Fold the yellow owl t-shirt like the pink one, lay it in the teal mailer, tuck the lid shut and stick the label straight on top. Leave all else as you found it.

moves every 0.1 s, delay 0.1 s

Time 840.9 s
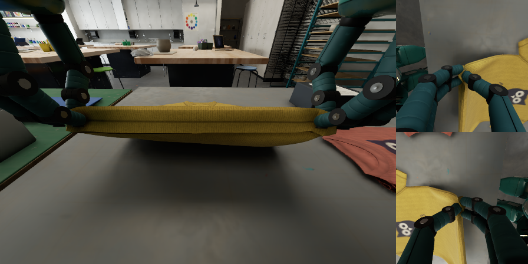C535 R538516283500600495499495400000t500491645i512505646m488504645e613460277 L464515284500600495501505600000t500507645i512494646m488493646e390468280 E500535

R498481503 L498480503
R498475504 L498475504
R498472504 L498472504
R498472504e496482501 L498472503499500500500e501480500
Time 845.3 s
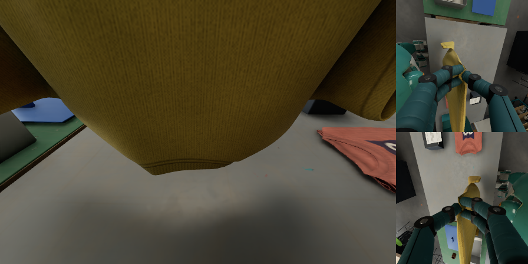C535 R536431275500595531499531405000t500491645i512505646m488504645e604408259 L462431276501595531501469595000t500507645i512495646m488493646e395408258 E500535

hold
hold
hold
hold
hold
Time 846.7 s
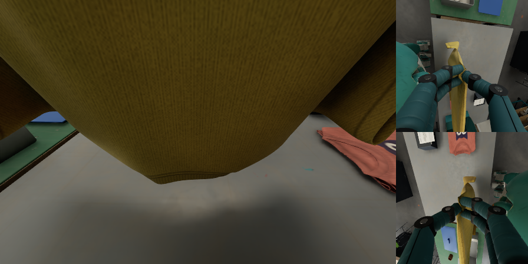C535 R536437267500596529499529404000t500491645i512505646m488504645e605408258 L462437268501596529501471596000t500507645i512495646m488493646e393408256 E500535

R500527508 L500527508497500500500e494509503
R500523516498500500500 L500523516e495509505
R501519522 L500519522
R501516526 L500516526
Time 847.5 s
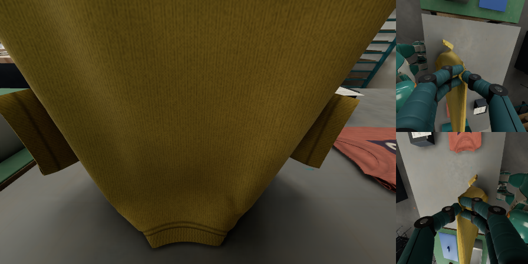C535 R536455283501597525499525403000t500491645i512505646m488504645e609416263 L462455284500597526501474597000t500507645i512495646m488493646e390416261 E500535

R501520523501500500500 L500520523
R500520523 L500520523
R500521522501500500500e501509506 L500521522501500500500
R500522522502500500500 L500521522
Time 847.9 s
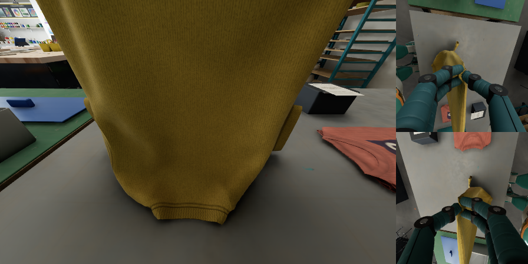C535 R537464293501597526499526403000t500491645i512505646m488504645e609422267 L462464294500597526501474597000t500507645i512495646m488493646e390421266 E500535

R501521522 L500521521501500500500
R501522522 L500522521502500500500
R501522522501500500500 L500522522e501508506
R500522521 L501522522
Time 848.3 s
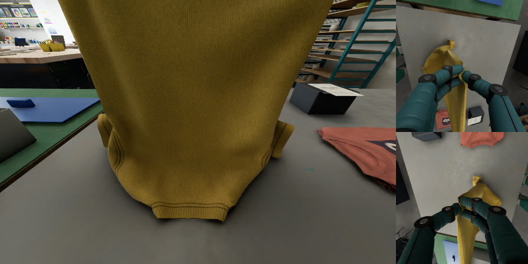C535 R537475304501596528499528404000t500491645i512505646m488504645e609428271 L462475305500596528501472596000t500507645i512495646m488493646e391427270 E500535

R500523520501500500500 L501522521501500500500
R501522521502500500500e500508505 L500522521
R501522521 L500523521501500499500
R500522521 L500523521502500499500
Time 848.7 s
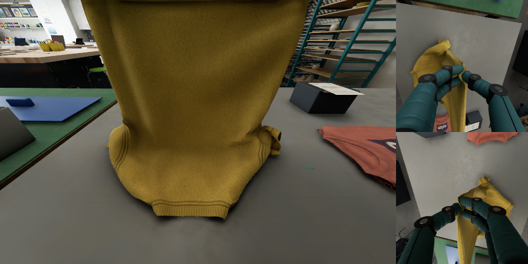C535 R537484313501596529499529404000t500491645i512505646m488504645e608432275 L462484314500596528501472596000t500507645i512495646m488493646e392432275 E500535

R500522521501500501500 L500521521502500500500
R501523521502500500500 L500522520
R501523521 L500523520501500500500
R500522520501500500500 L500522521
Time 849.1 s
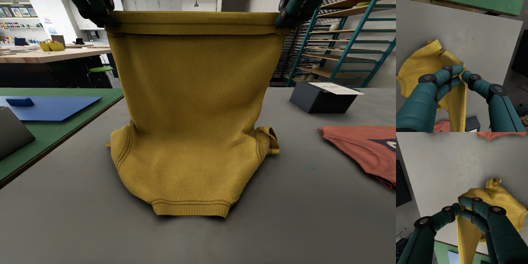C535 R537493322501595530499530405000t500491645i512505646m488504645e607437277 L463493322500596530501470596000t500507645i512495646m488493646e393436277 E500535

R501522521 L500522522501500500500e505509507
R501523522502500500500 L500523522502500500500
R501523521 L500523521
R500524520501500500500 L499525520501500500500
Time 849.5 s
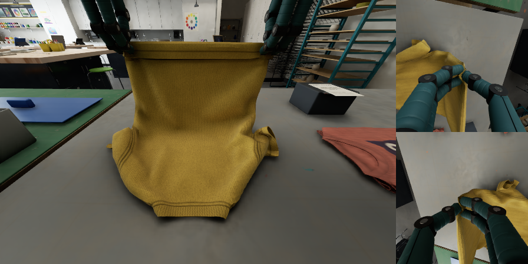C535 R537505332501595531499531405000t500491645i512505646m488504645e604444282 L463505333500595531501469595000t500507645i512495646m488493646e396443282 E500535

R500522521502500501500 L500522521502500500500
R501523521 L500522521
R501523521502500500500 L500523520502500500500
R500523521 L500522521
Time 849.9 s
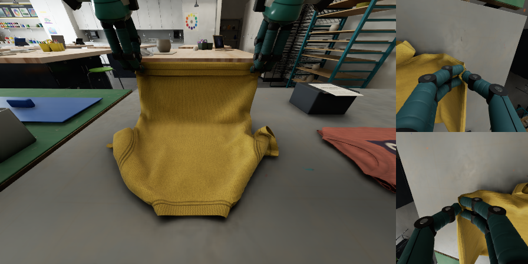C535 R537514340500594533498533406000t500491645i512505646m488504645e602449284 L463514341500595533501467595000t500507645i512495646m488493646e399448285 E500535

R500522520 L500522521
R501522520501500500500 L501522521502500499500
R501522521502500500500 L500523520
R501522521 L500523521
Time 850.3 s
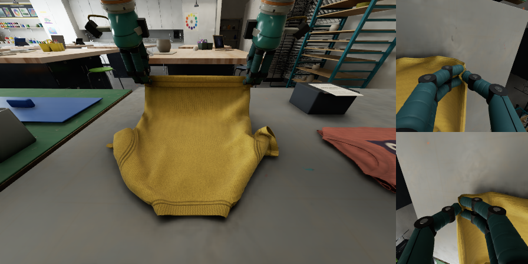C535 R537523349500594534499534406000t500491645i512505646m488504645e599455287 L463523350501594535501465594000t500507645i512495646m488493646e403454288 E500535

R500522521502500500500 L500522522501500500500e513511508
R501522522e488511507 L500521522502500500500
R501521522502500500500 L500520522
R500519523 L500520522502500500500
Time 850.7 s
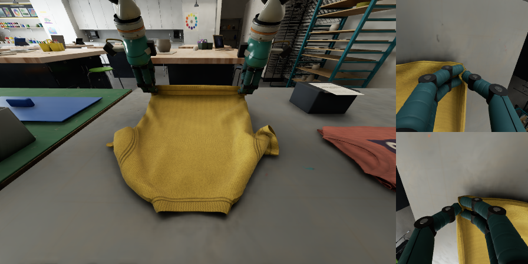C535 R538533359500593536499536407000t500491645i512505646m488504645e594461290 L463532360501593536501464593000t500507645i512495646m488493646e408459291 E500535

R500520523 L500520523
R501519523501500500500 L500519523
R501514519 L500515519
R500510514 L501510514
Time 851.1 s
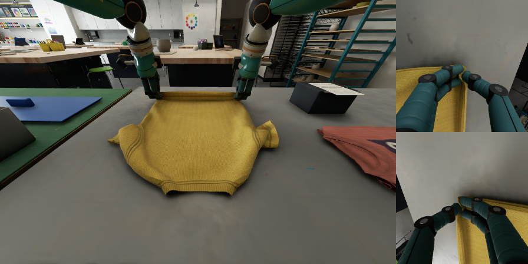C535 R538542370500593537499537407000t500491645i512505646m488504645e585468293 L463542371501593537501463593000t500507645i512495646m488493646e417467294 E500535

R500505508 L500505507
hold
hold
hold
hold
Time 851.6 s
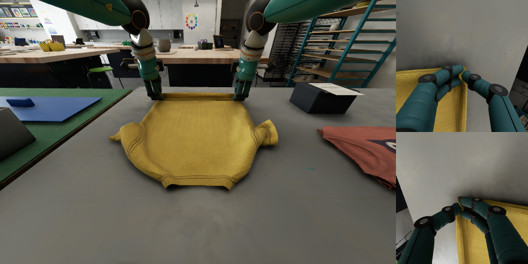C535 R538543372500593537499537407000t500491645i512505646m488504645e583470294 L463543373501593537501463593000t500507645i512495646m488493646e418469295 E500535

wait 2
R500499503t500522487i500484491m500485492 L500499503t500477486i500517490m500517491
R500498506t500505496i500500498m500501498 L500498506t500495495i500501497m500501497
R500498507t500485500i500518501m500519501 L500498507t500516500i500482500m500483500
R500499506t500478501i500523501m500523501 L500498507t500524501i500477501m500477501
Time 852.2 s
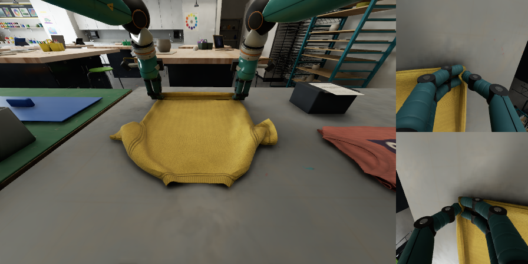C535 R538542374500593537499537407000t500491644i512507645m488505645e582470294 L463542374501593537501463593000t500508644i512493645m488492645e419469295 E500535

R500498506t500475502i500525501m500527502 L501498506t500526501i500475501m500476501
R500498507t500487501i500515500m500518501 L501498506t500514501i500487501m500487501
R500500507t500496500i500510500m500513500 L500499507t500504500i500495500m500496500
R500501506501500500500m500509500 L500499507501500500500
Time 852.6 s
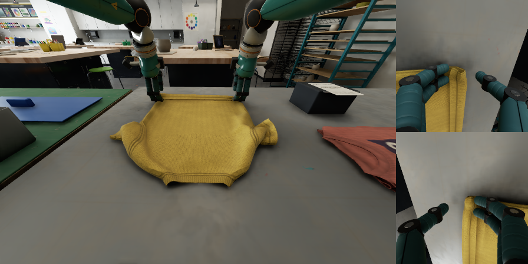C535 R538541377500593537499537407045t500468645i512531646m488530646e579470295 L463542378501593537501463593046t500533646i512470647m488469646e423469296 E500535

R500501506i500504501m500507501 L501499507
R500501507502500499500i500502501 L500498507502500500500t500499500
R500501507 L500499507
R500501507502500500500i500499500m500502501 L500499507501500500500
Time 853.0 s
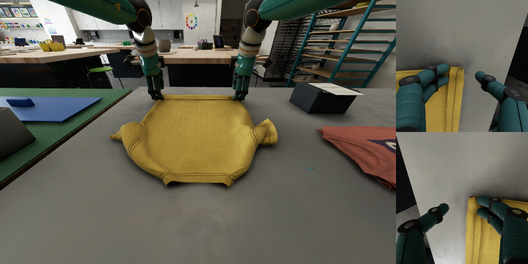C535 R538540380501592539499539408048t500468645i512534647m488534646e577470295 L463541380501592539501461592045t500531646i512470647m488469646e424470296 E500535

R500501507i500498500m500501501 L501499507501500500500
R500502506m500500501 L501499506502500500500
R500502504501500500500i500497500m500499501 L500499504
Rm500499501
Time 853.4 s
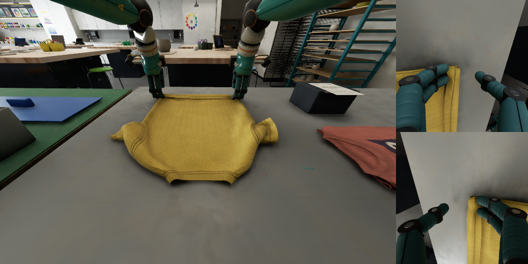C535 R538540382500592540499540408047t500468645i512533647m488533647e576471296 L463541383501591541501459591045t500531646i512470647m488469646e426470297 E500535

Ri500498500m500499501
Rm500499501
hold
Rm500499500
R501500500 L500499500
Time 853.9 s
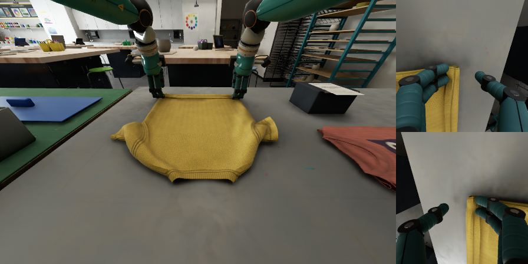C535 R538540382500591541499540409045t500468645i512531647m488531647e576471296 L463540383501591541501459591045t500531646i512470647m488469646e426470297 E500535

R501492500499500500500 L500492499498500500500
R501483499497500500500 L499483498496500500500
R502473493494500500500 L497473493494500500500
R503468486492500500500 L495468487492500501500
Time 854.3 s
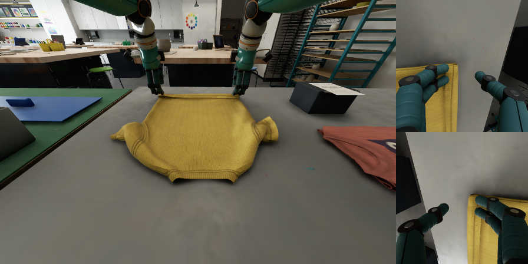C535 R538536381500593537499537407045t500469645i512530647m488530647e576469296 L463535382501593537501463593044t500531646i512470647m488470646e426468297 E500535

R505470479491500500500e512478497 L493470479491500500500
R507477472491500500500e519480495 L491477472492500500500
R507482468493500500500e524484493 L489482468493500500500
R507486465493500500500e525487491 L488486466493500500500
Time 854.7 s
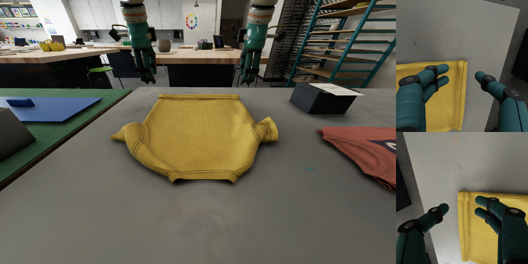C535 R541524371500597526499526403045t500469645i512530647m488530647e582461294 L460524371500596526502474596044t500531646i512470647m488470646e420460295 E500535

R508488464493500500500 L488488465493500500500
R508493463493500500500 L488493463492500500500
R508496463493500500500 L488496463493500500500
R508498463493500501500 L489498463494500500500
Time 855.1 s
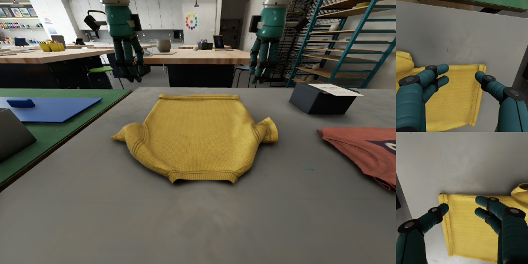C535 R544520354501599517499517401045t500469645i512530647m488530647e593456290 L454520356500599517502483599044t500531646i512470647m488470646e408455290 E500535

R508500463494500501500 L489500462494500500500
R508501462494500500500e521494487 L489501462494500500500
R508502462494500500500e519493487 L489502463494500500500
R508503462495500500500 L489503463494500500500
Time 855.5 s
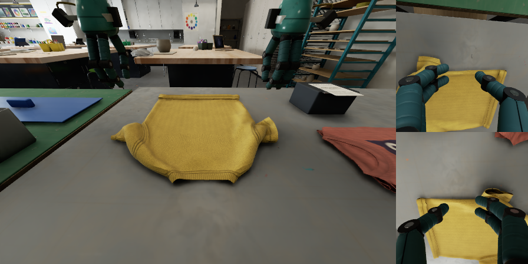C535 R548520336500600508499508400045t500469645i512530647m488530647e605453283 L449520337500600508502492600044t500531646i512470647m488470646e394453282 E500535

R508505462495500500500 L490505463495500500500
R508507464495500500500 L491507464495500500500e484495486
R506506471496500500500 L493506471496500500500
R504505479497500500500 L495505480497500500500
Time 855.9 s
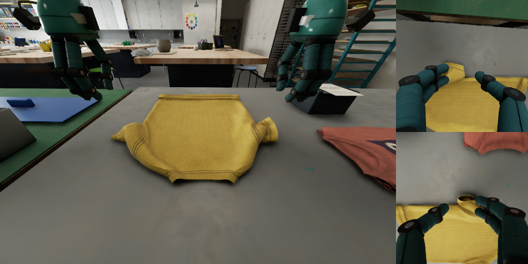C535 R551522321500600502499502400045t500469645i512530647m488530647e612453277 L445522322500600502502498600044t500531646i512470647m488470646e387451276 E500535

R502503489498500500500 L497503489
hold
hold
hold
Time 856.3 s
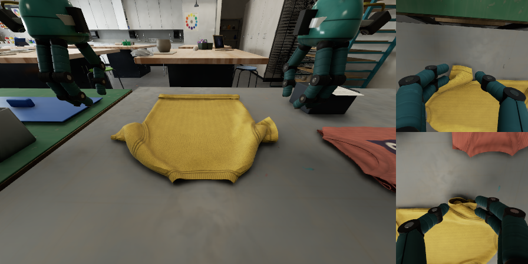C535 R552523318500600501499501400045t500469645i512530647m488530647e614453276 L444523319500600500501500600044t500531646i512470647m488470646e386451275 E500535

hold
R498501498t500504500i500496500m500495500 L502502499t500496500i500504500m500504500
R496504495t500505500i500495500m500494500 L504504498t500495500i500505500m500505500
R494507492i500495500 L507507497t500495500i500505500
R492508491t500505500i500495500m500496500 L509508496t500496500i500505500m500505500
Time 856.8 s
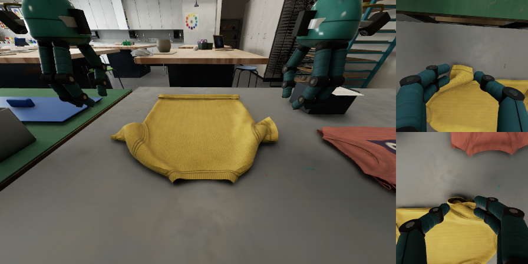C535 R551524317500600500499500400039t500471645i512528647m488527647e613454276 L445524318500600500502500600039t500528646i512472647m488472646e386451275 E500535

R491509490t500505499i500496499m500495499 L509509495t500494498i500504499m500504499
R492510490t500502500i500498500m500499500 L508510495t500498500i500502500m500502500
R493511490t500504499i500496499m500496499 L508512496t500495499i500504499m500503499
R493512491t500500501i500500501m500501500 L507512496t500502501i500499501m500499501
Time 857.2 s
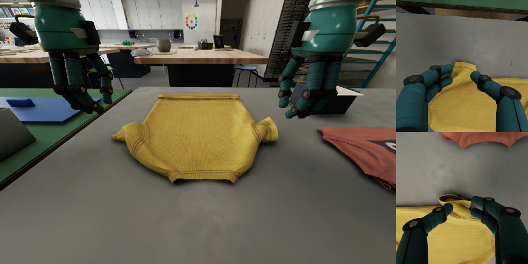C535 R547528312500600501499501400029t500476645i512523646m488522647e613456277 L449527316500600500502500600029t500523645i512477646m488477646e388453277 E500535

R494513493e497503503 L506512497t500501501i500500501m500500501
R494514494 L506513497
R495514496t500499500 L504515497t500501500
R497515496 L502516498
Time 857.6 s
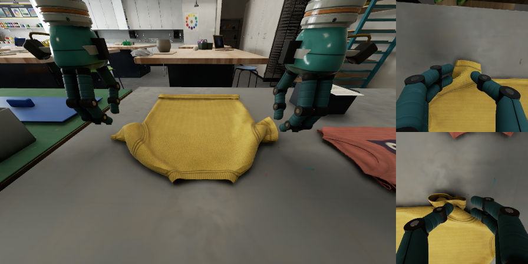C535 R545533309500600501499501400029t500476646i512523647m488522646e611458279 L452533315500600500502500600030t500524646i512477647m488477647e389456279 E500535

R498516498 L501516499
R499516499 L500516499i500500499
R499516500 L500516500
R499515500 L500516500
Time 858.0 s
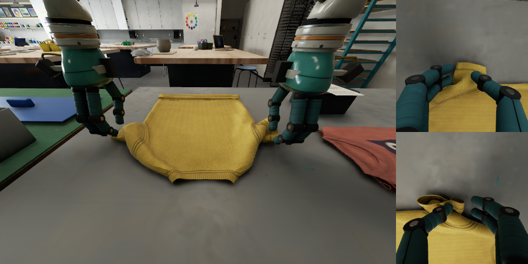C535 R544540308500600501499501400030t500476645i512523647m488523647e610462280 L452540314500600500502500600030t500524645i512477647m488477647e390460280 E500535

R500512500 L500513499
R500509500 L500509500
hold
hold
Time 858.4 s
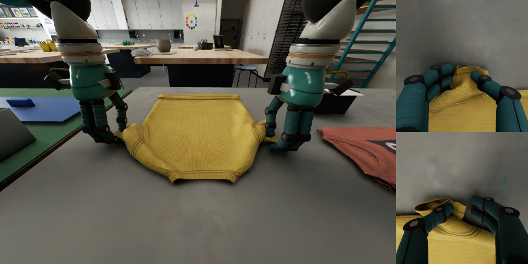C535 R543545309500600501499501400028t500477645i512523647m488523647e610464280 L452545315500600501501499600029t500523645i512477646m488477647e391463281 E500535

Rt500498501i500500499 Lt500502501
hold
Rt500502501i500495500m500496500 Lt500499501i500503500m500505499
R500504500498500500500t500503501m500495500 Lt500497501i500504500m500506500
L499503500
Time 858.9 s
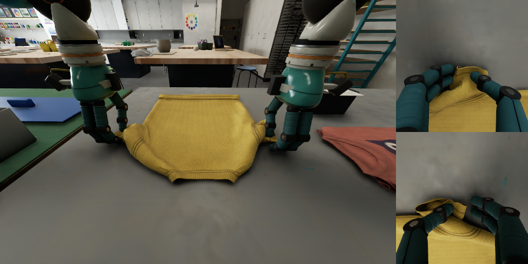C535 R543545309500600502499502400026t500478645i512521647m488521647e610464280 L452545315500600501501499600027t500522645i512478646m488479647e391463281 E500535

R499504499t500503501i500495500m500495500 Lt500497501i500504500m500505500
Rt500503501i500495500m500495500 Lt500496501i500504501m500506500
Rt500503501i500494500m500495500 Li500504501m500506500
Rt500504501i500494500m500495500 Lt500496500i500505500m500505500
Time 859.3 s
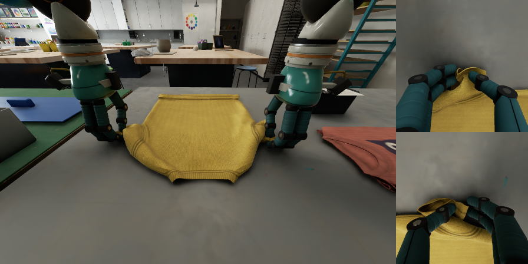C535 R543544309500600501499501400016t500482645i512516647m488516647e609464281 L452545315500600501501499600018t500519645i512483647m488485647e391463281 E500535

Rt500504501i500494500m500495500 Lt500495500i500506500m500506500
Rt500504501i500494500m500495500 Li500506499m500506499
Rt500504500i500494500m500495500 Lt500496501i500506500m500506500
Rt500504500i500494500m500495500 Lt500496501i500506500m500506500
